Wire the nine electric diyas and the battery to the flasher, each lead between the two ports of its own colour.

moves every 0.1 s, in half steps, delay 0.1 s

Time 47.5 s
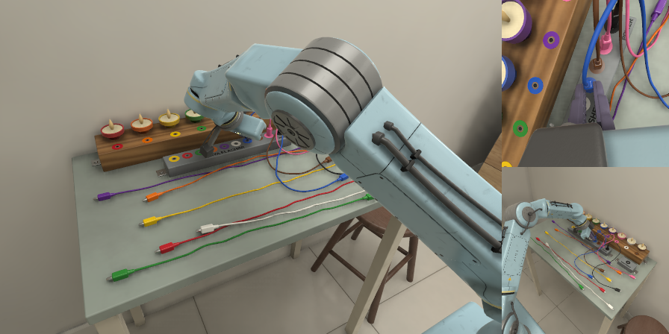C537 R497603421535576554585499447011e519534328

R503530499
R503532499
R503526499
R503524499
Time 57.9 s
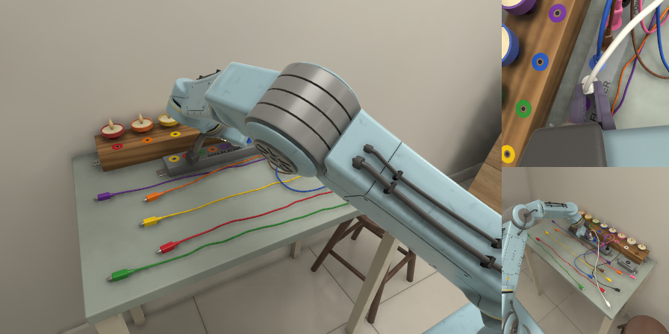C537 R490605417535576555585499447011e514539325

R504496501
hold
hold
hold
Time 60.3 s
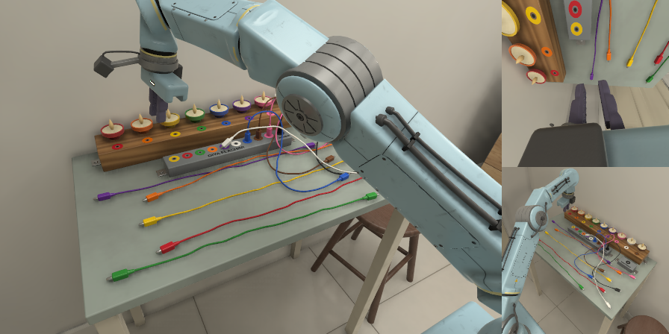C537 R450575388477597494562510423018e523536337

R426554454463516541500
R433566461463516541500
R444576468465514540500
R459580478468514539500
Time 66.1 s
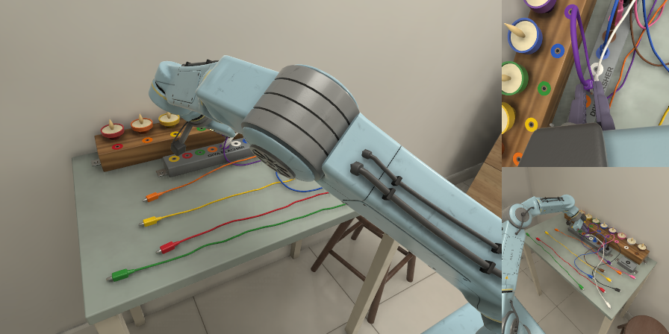C537 R483597414535576554585499447011e513539323

hold
R495486496
R491470490499500502500
R482454480495502509500
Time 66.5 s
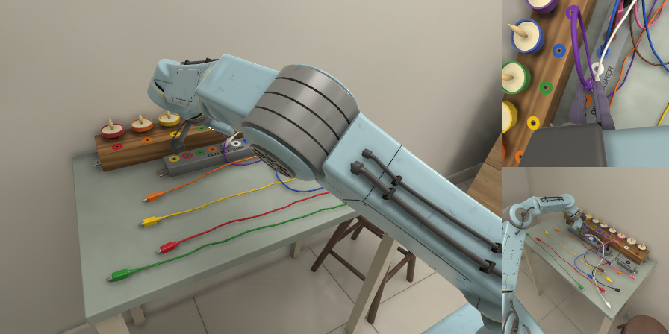C537 R482594413535577554585500447011e513538322

R470446473486506514500
R451448461477510525500
R436460454469514535500
R428472448465514540500
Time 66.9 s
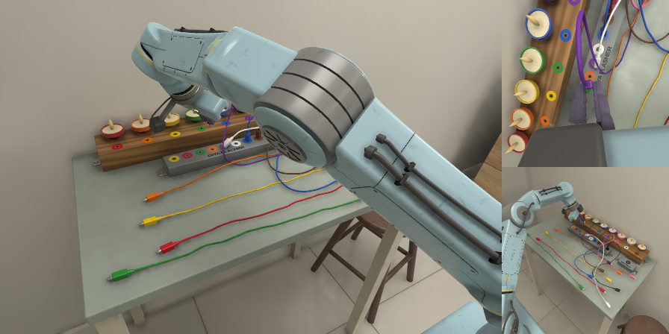C537 R474584407526587542581504442011e516536324

R424486447463514541500
R420500445463514541500
R422510446465514540500
R424516447465516540500
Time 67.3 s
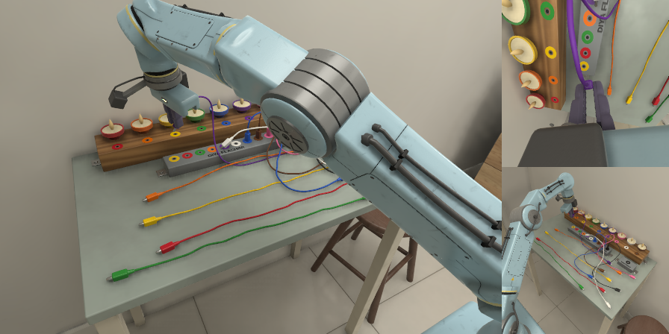C537 R458582395501599516572510431011e518538332

R424520447465516540500
R425530449465514540500
R430538449464514542500
R433548451463516541500
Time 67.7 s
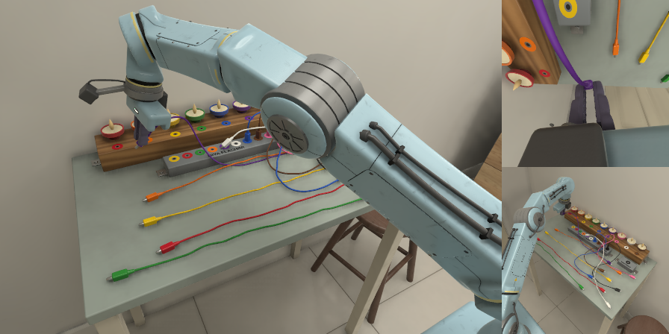C537 R440588382469594489558510420011e518540335

R438554455463516539500
R444564461465516540500
R456568470468514539500
R471566480472512532500
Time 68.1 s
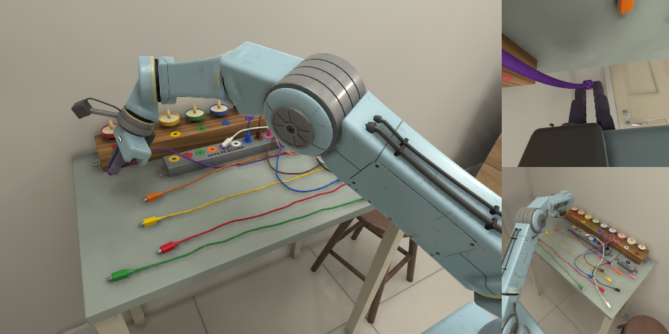C537 R428600373442576472547504412011e519541338

R485558490478510524500
R494544493488506515500
R497532497495502507500
R500522500
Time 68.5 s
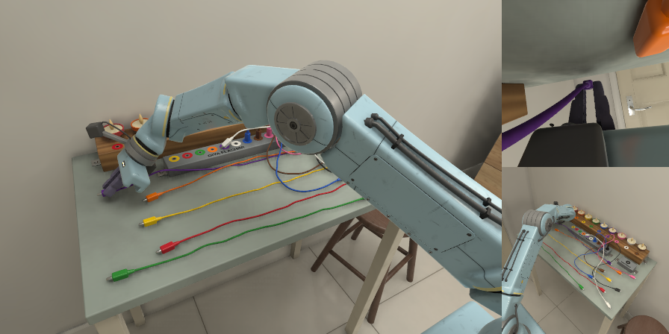C537 R426610372432566468543500410011e520544342

R500516500498500499510
R500508500500500500507
hold
hold
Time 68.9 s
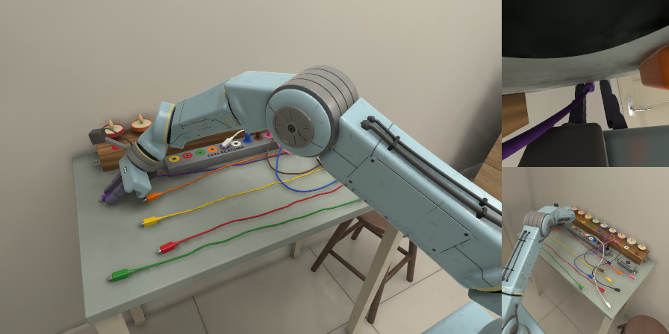C537 R426612372432565467543500410018e520545343

R500498500
R502490501
R504476501
R510462506501500496500
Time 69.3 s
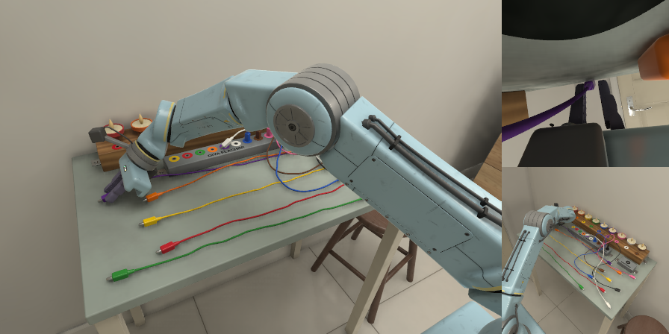C537 R426611372432565467543500410018e520545343

R518452514503498493500
R537438527507496488500
R557430541508496484500
R574430552510494480500
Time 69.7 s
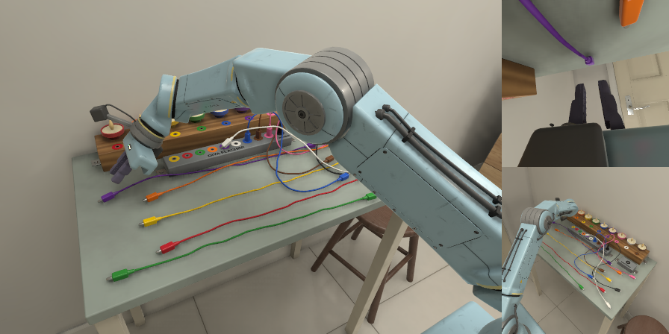C537 R434597378438572469545500410018e525537342

R582442560512494479500
R587452564512494479500
R594456569511494478500
R595468569511494478500
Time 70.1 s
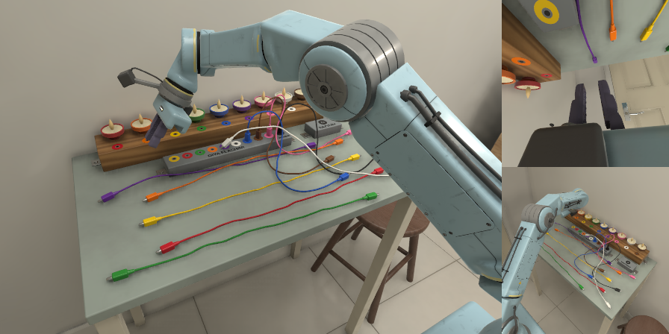C537 R450586389450582473548501412018e530532343

R597476570512494479500
R599486571512494479500
R599498571511494478500
R589518564510494480500
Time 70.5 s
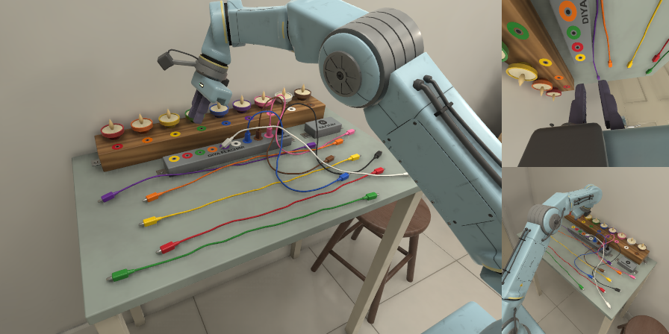C537 R474582407466592479553500415018e538530350

R572532552508494484500
R549540534505496487500
R527538519
R512534509503500497500
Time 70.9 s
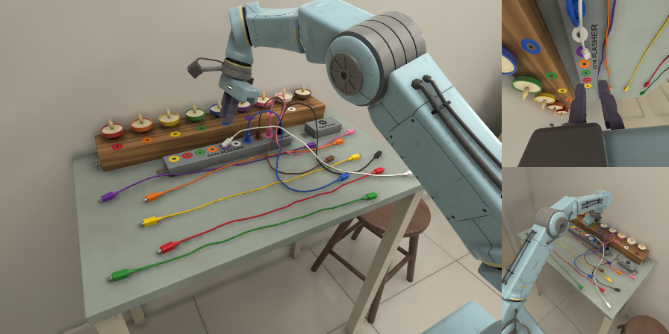C537 R485589415475595482555499417018e540532354

R505524504
R500512500500500500500
hold
hold
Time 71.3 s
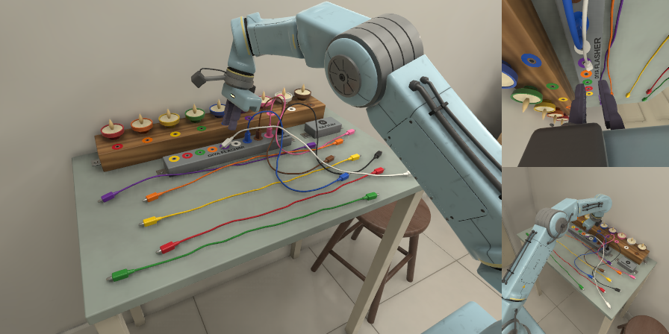C537 R486593415475595483555499417018e540532354

hold
R494516498
R490532494501500498500
R490538494e481512493
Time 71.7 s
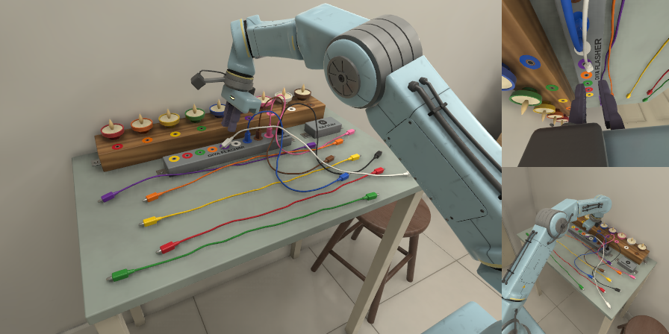C537 R485595415475595483555499417018e540533354

R493534495e485510494
R496528499
R496520499
R498514499
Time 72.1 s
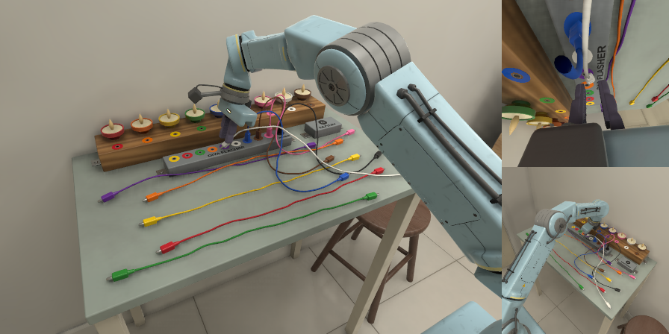C537 R484602414476596483555499417018e537535354

R500512500
R500506500
hold
R500498500500500500482
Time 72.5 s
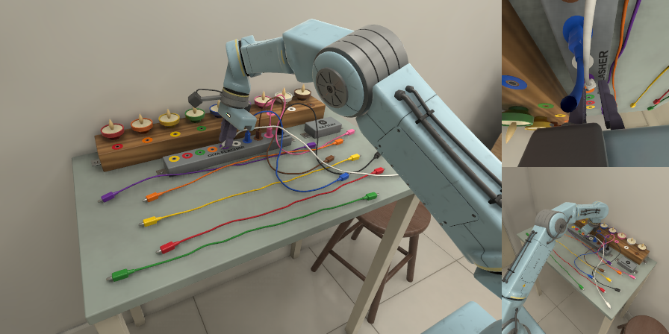C537 R484604414476596483555499417018e536536354

R500500500
hold
hold
hold
